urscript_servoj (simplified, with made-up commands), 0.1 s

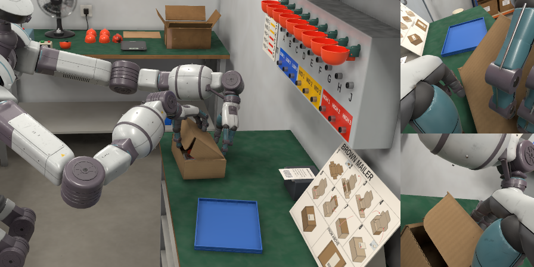R joints 90 40 -60 108 50 -54 25, 789 -11 120, 22 19 -96, 74 61 29, 104, tips 22 -5 152, 30 122 154, 5 117 155. L joints 104 7 -51 37 89 -88 -56, 904 -21 76, -24 -3 -97, -12 99 0, 61, tips 19 -2 153, 22 -113 155, 8 -54 93. Torso joints 384. Base. Camera 543 -1820 952, 14 90 -41, 99 -14 4
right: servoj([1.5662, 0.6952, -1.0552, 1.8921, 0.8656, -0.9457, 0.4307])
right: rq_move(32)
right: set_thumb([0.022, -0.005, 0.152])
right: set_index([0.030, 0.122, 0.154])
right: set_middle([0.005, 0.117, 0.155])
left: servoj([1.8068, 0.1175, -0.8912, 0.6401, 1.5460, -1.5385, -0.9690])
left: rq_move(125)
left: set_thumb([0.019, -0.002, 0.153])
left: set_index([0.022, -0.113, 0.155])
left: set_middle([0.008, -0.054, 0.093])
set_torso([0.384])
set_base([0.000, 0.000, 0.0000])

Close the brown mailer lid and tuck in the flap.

right: servoj([1.5889, 0.6802, -1.0697, 1.8641, 0.9001, -0.9763, 0.4031])
right: rq_move(69)
right: set_thumb([0.020, 0.003, 0.152])
right: set_index([0.030, 0.115, 0.155])
left: servoj([1.8054, 0.1186, -0.8910, 0.6430, 1.5460, -1.5374, -0.9657])
left: rq_move(124)
left: set_thumb([0.023, -0.002, 0.154])
left: set_index([0.021, -0.114, 0.155])
left: set_middle([0.008, -0.055, 0.092])
set_base([0.000, 0.000, 0.0002])
